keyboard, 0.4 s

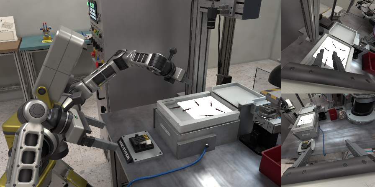R -109 407 591, 76 56 33, 40 0 -92, 110. L 187 425 1033, 62 59 52, 64 0 -77, 29. Base. Camera 701, -1 43 90, 100 2 0

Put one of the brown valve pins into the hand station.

L> d52 f58 w37 k4 q21 j2 x3
